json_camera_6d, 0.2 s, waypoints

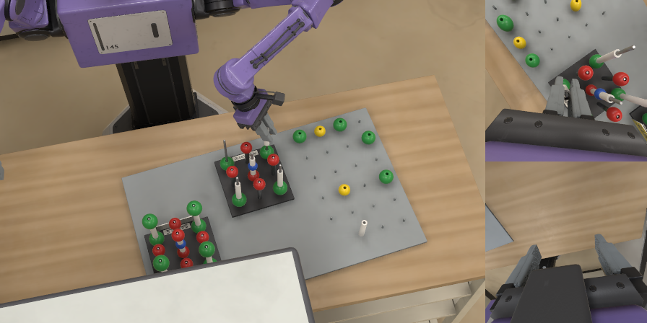R -603 32 1656, 4 47 88, -99 13 -2, 94. L 65 -71 1842, 41 59 69, -47 79 -39, 13. Base. Camera 2542, -4 -47 -88
{"right": {"position": [-0.603, 0.032, 1.656], "rotation": [0.124, 0.876, -0.467, -0.992, 0.128, -0.022], "gripper": 0.094}, "left": {"position": [0.065, -0.071, 1.842], "rotation": [0.781, 0.161, -0.604, -0.468, 0.790, -0.395], "gripper": 0.013}, "base": [0.000, 0.000, 0.000]}

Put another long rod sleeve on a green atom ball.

{"right": {"position": [-0.604, 0.032, 1.656], "rotation": [0.123, 0.875, -0.467, -0.992, 0.128, -0.022], "gripper": 0.094}, "left": {"position": [0.066, -0.059, 1.866], "rotation": [0.782, 0.163, -0.602, -0.470, 0.788, -0.397], "gripper": 0.007}, "base": [0.000, 0.000, 0.000]}
